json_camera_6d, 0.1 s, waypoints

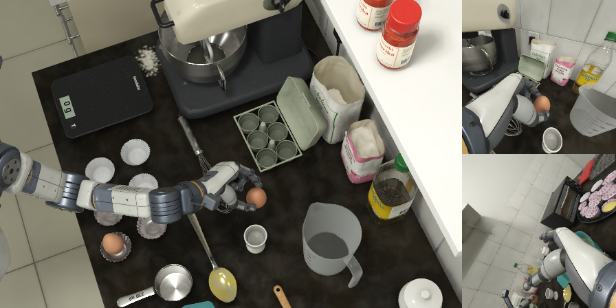R -169 325 1315, 71 -69 14, 70 68 -21, 96, tips 15 -12 123, 21 106 124, 4 106 125, -13 107 122, -28 104 102. L 48 84 1605, 69 42 59, -29 91 -30, 21, tips 17 -21 124, 15 -69 126, 6 -45 65, -10 -42 57, -22 -41 52. Camera 2433, -4 -42 -91
{"right": {"position": [-0.169, 0.325, 1.315], "rotation": [-0.049, -0.244, -0.969, 0.699, 0.684, -0.208], "gripper": 0.096, "thumb": [0.015, -0.012, 0.123], "index": [0.021, 0.106, 0.124], "middle": [0.004, 0.106, 0.125], "ring": [-0.013, 0.107, 0.122], "little": [-0.028, 0.104, 0.102]}, "left": {"position": [0.048, 0.084, 1.605], "rotation": [0.665, -0.039, -0.746, -0.288, 0.908, -0.304], "gripper": 0.021, "thumb": [0.017, -0.021, 0.124], "index": [0.015, -0.069, 0.126], "middle": [0.006, -0.045, 0.065], "ring": [-0.010, -0.042, 0.057], "little": [-0.022, -0.041, 0.052]}}

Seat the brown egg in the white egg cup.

{"right": {"position": [-0.169, 0.325, 1.315], "rotation": [-0.049, -0.244, -0.969, 0.699, 0.684, -0.207], "gripper": 0.096, "thumb": [0.015, -0.012, 0.123], "index": [0.021, 0.106, 0.124], "middle": [0.004, 0.106, 0.125], "ring": [-0.013, 0.107, 0.122], "little": [-0.028, 0.104, 0.102]}, "left": {"position": [0.046, 0.124, 1.593], "rotation": [0.667, -0.042, -0.744, -0.277, 0.913, -0.300], "gripper": 0.005, "thumb": [0.017, -0.028, 0.123], "index": [0.015, -0.061, 0.125], "middle": [0.006, -0.045, 0.065], "ring": [-0.010, -0.043, 0.056], "little": [-0.022, -0.041, 0.052]}}
